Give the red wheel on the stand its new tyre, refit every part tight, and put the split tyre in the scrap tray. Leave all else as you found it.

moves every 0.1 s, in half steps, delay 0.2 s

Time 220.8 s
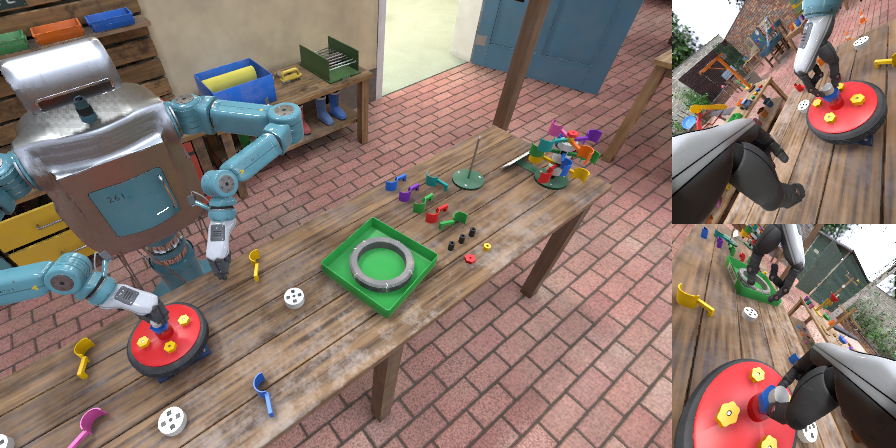C546 R382697363501600500599499484012t514528624i515565625m507545563e286648354 L421687394499600500498500600022t515479624i515427625m506456574e459636481

Rt501491500i500508500m500499505
Rt501494500i500506500m499499506
Rt501498500i500502500m499500506
Rm500500506
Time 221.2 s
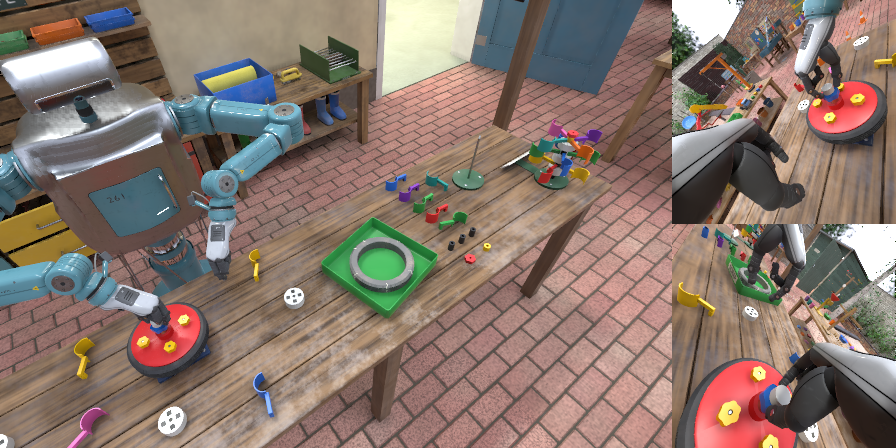C546 R382697363501600500599499484021t515521624i515571625m507544566e286648354 L421687394499600500498500600022t515479624i515427625m506456574e459636481

Rt500501500m500499505
Rm500500502
Rm500500502
R500496500
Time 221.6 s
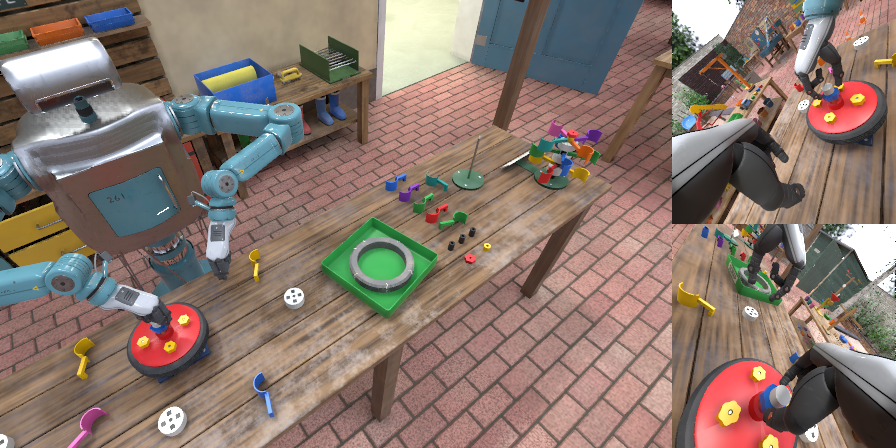C546 R382697363501600500599499484022t515521624i515572625m506543573e286648354 L421687394499600500498500600022t515479624i515427625m506456574e459636481

R498482500
R496468498
R487462491
R471466482500502502500
